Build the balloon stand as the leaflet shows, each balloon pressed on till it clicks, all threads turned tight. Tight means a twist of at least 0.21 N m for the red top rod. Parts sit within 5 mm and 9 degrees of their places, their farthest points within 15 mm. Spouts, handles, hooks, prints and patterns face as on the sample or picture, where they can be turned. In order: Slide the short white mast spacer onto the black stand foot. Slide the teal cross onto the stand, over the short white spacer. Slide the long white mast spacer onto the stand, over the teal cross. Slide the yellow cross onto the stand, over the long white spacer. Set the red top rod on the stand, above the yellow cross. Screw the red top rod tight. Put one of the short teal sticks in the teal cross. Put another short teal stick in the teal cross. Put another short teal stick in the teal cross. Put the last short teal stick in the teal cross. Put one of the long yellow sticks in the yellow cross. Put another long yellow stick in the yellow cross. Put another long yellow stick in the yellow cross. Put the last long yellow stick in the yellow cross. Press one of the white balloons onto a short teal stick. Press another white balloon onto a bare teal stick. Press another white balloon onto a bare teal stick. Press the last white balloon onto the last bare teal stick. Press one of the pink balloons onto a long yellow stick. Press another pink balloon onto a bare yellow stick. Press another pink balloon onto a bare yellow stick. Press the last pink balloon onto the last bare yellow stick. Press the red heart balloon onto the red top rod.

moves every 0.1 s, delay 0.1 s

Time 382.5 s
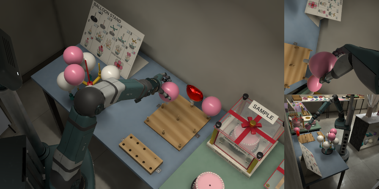C555 R521826494565576505494499600081t516498626i521596626m504593625e449730407

R453481525500491501500
R453482525500490500500
R452482526500490500500
R451481526501490500500
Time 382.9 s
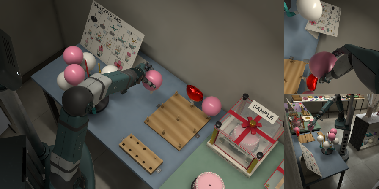C555 R501818505563576514480499598081t516499626i521596626m504593625e441727405

R452481526501490500500
R452481525500490500500
R452482525500490501500
R452481526500490501500
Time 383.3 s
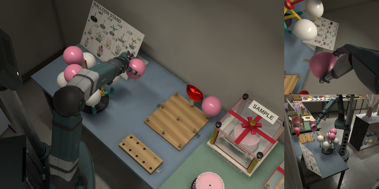C555 R481809516561576523466498594081t516499626i521595626m504593625e435726404

R452481526501490500500
R452481525501490500500
R451482525500491501500
R451484526500491501500
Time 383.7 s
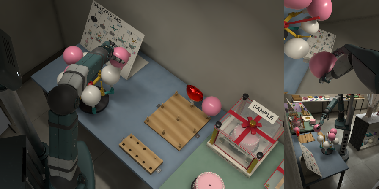C555 R461801527556576532453498588081t516499626i521595626m504593625e430726406

R452487525501491500500
R457495522501492500500
R464503518501494500500
R475514513500496500500
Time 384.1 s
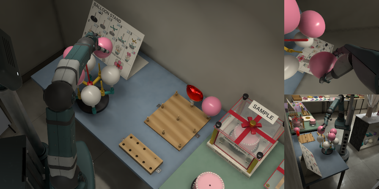C555 R443799537552576539443497582081t516499626i521595626m504593625e427728411

R484520508500497500500
R492520503
R496516500
R499509500
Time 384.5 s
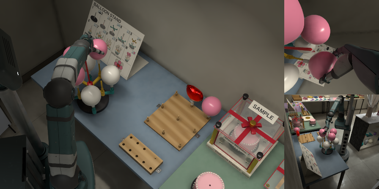C555 R439807539551576540441497581082t516497625i521596626m504593625e426730415

R500503500
hold
hold
hold
hold
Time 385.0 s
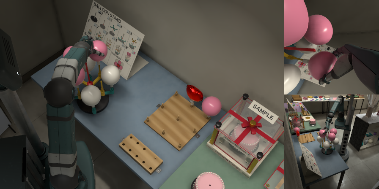C555 R439808539551576540441497581085t516495625i522597626m503594625e426731416

R500499501
R499498503
R499499504
hold
R500501501
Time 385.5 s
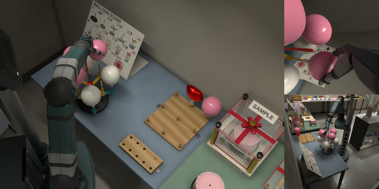C555 R438807540551576540441497581086t516494625i522598625m503594625e426731416

R500502500
R500505500
R500506500
R500506500
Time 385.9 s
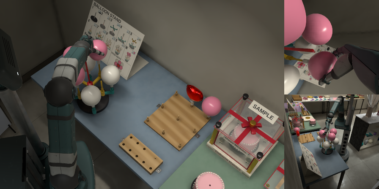C555 R438809540551576540441497581086t516494625i522598625m503594625e426731417

R500505499
R500505499
R500504500t500512501i498491501m502497500
hold
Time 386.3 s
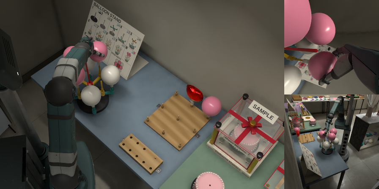C555 R439811540551576540441497581086t516494625i522598625m504594625e426732418

hold
hold
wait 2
R500503499t500522502i499485501m500494500
R500506499t501535501i499477501m500490500
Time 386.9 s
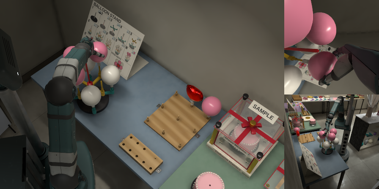C555 R439811540551576540441497581087t515494624i521597625m504594625e426732418

R500507500t501537500i499475501m501489500
R500507500t502538500i498474501m501488500
R500508500
R500510499
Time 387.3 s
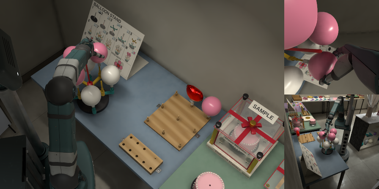C555 R438813540551576541441497581085t514495624i520597625m503594625e426732419

R500512500t504537499
R501515500
R501517500t504539499i501475501m502487499
R501519499
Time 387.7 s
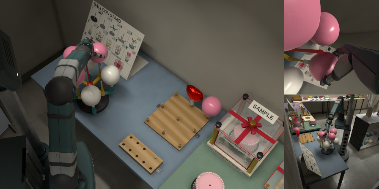C555 R438814540551575542441495580085t510496624i519597625m502594625e426733420

hold
R501517499
hold
hold
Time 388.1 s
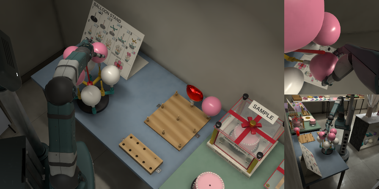C555 R438815540551575543441494580085t507497624i519598625m501596625e426733420

R500511498
R498506496496499500500
R497503495
R498500496
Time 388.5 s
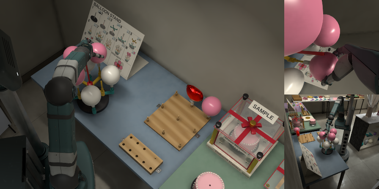C555 R436814539550575542440495580085t510497624i521598625m502595625e426732418

R500500497
Rt503538499
hold
Rt500538499
Rt500529501i499481502m501490500
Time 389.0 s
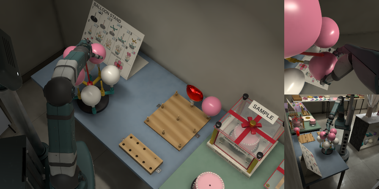C555 R436814539550576541440496580086t512496624i521598625m503595625e426732417

R501501499t500510501i500494501m500497500
R501500499t500499500i500501500m500501500
R501499500t500497500i500503500m500503500
R501498500t500495500i500504500m500505500
R501495500t502493499i500506499m501512500
R500489500t502495499m501509500
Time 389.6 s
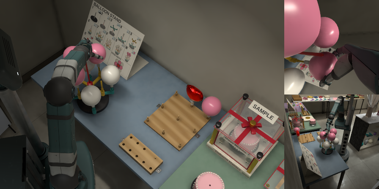C555 R436813539550576541440497580096t513490624i521604625m503602625e426731417

R500483499m501504500
R500479499t501500500
R500481500
R500486500
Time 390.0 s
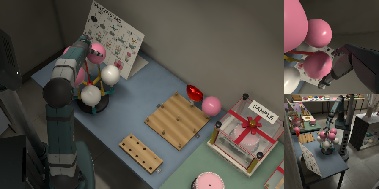C555 R436805538550576541440497580096t515488623i521606624m504606625e425730414

R500494500
hold
R500500500
hold
R500501500
R500506500
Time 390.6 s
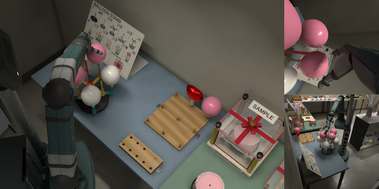C555 R436803539550576541440497580096t515488623i521606624m504606625e425730414

R501512500499500500500
R501519500
R501522501499500499500
R501520501499499499500
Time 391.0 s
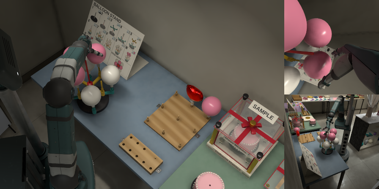C555 R436810539550577540440498580096t515488623i521606624m504606625e426731417

R501515500
R500508499499500500500
hold
R500500500
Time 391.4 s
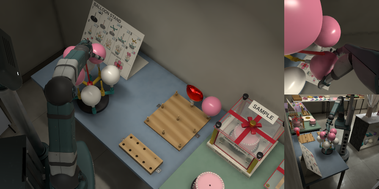C555 R437815539551577539440500580096t515488623i521606624m504606625e426732418

hold
Rt500509501i500495501m500494500
hold
Rt500508501i500493501m500494500
Rt500501500i500498500m500494500
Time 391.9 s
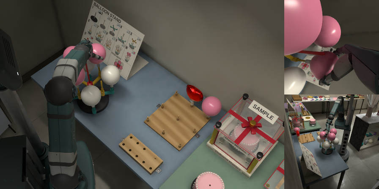C555 R437815539551577539440500580092t515494624i521602625m504601625e426732419

Rm500494501
Rt500505501i500496501m500499500
Rt500510502i500494502
Rt500514502i500492502m500498500
Rt500515502i500491502m500496501
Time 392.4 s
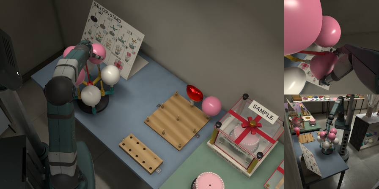C555 R437815539551577539440500580090t515495624i521601625m504599625e426732419

hold
hold
Ri499490502m500496500
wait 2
R501500500
R502500501
R503500501
R503500501
hold
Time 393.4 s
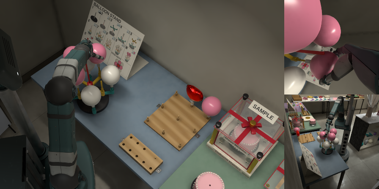C555 R437815539551577539440500580089t515495624i521601625m504599625e426732419

hold
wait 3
R502500499500500500500
hold
hold
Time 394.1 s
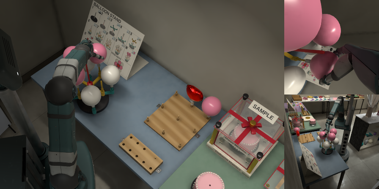C555 R438815539551577539440500580090t515495624i521601625m504599625e426732419

R501500500
hold
Rt500510501i500493501m501497500
R501499500t500503501i500498501m500499500
R501498500t500499500i500501500m500501500
Rt500497500i500503500m500503500
R501497500t500495499i500504499m500505500
R501494499t500493499m500506500
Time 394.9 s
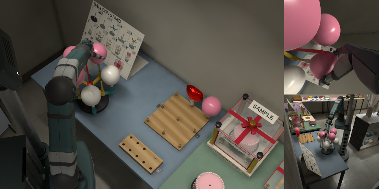C555 R438814539551577539440500580096t515492624i521605624m504602626e426732419

R500490499t500496499
R500483500
R500478500
R500481499
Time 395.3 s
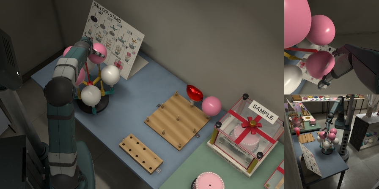C555 R438808539551577539440500580096t515488623i521606624m504606626e426731416

R500487500i500499500
R500493500
hold
hold
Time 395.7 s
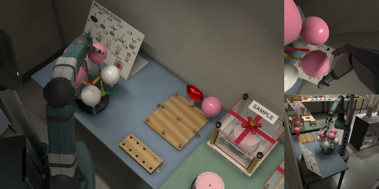C555 R438804539551577539440500580096t515488623i521605624m504606626e426730415

R501500500
hold
hold
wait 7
R500493500
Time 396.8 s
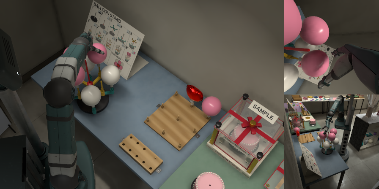C555 R438804539551577539440500580096t515488623i521605624m504606626e426730415

R502486499
R507481497500501500500
R515481495500502500500
R526486492500505500500
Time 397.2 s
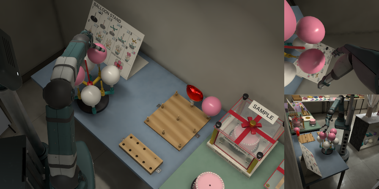C555 R441797538552577538441500581096t515488623i521605624m504606626e426729412

R537494489500507501500
R546504486499509501500
R551511484499510501500
R553515484500510500500
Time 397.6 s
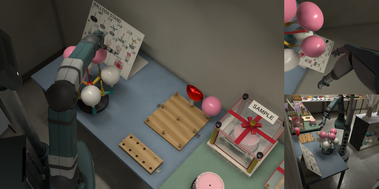C555 R459798532555578530452500588096t515488623i521605624m504606626e431728410

R553517483500510500500
R553517483500510501500
R552517484499510501500
R553518484499510501500
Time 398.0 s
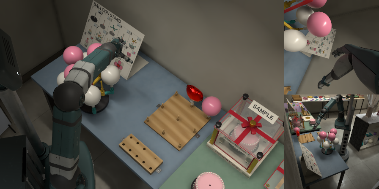C555 R481805525558578522466500594096t515488623i521605624m504606626e436729410

R553518483500510500500
R553517483500510500500
R553517483500510501500
R553517483500510501500
